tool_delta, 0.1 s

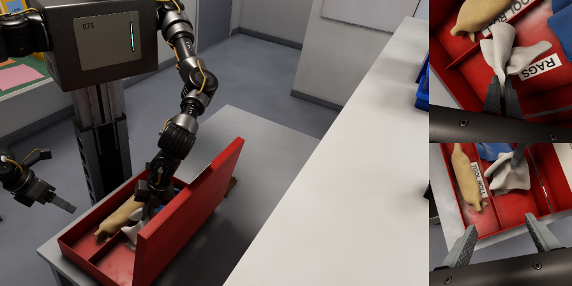R -357 686 603, 53 83 20, 73 -32 -60, 72. L -158 805 674, -30 94 -13, 93 32 16, 4. Base. Camera 941, 4 60 80, 100 -7 0

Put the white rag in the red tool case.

R500500500 L500515504497499500498 B500500500
